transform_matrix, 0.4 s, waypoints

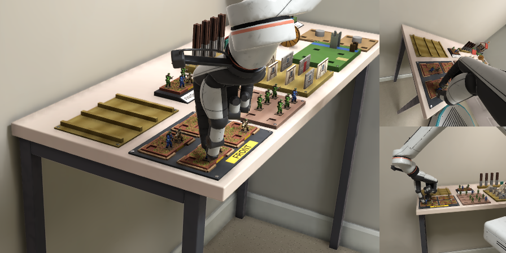R 587 281 40, 1 -5 -100, 43 -90 5, 1, tips 21 49 176, 23 81 179, 9 62 99, -14 58 87, -31 57 79. Camera 427 1264 501, 18 -90 -40, -98 -22 5
matrix: 0.900 0.435 0.014 0.587 0.435 -0.899 -0.049 0.281 -0.009 0.050 -0.999 0.040; gripper: 0.001; thumb: 0.021 0.049 0.176; index: 0.023 0.081 0.179; middle: 0.009 0.062 0.099; ring: -0.014 0.058 0.087; little: -0.031 0.057 0.079

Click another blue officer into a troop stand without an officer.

gripper: 0.005; thumb: 0.021 0.047 0.177; index: 0.022 0.086 0.179; middle: 0.009 0.061 0.103; ring: -0.014 0.058 0.090; little: -0.030 0.055 0.083
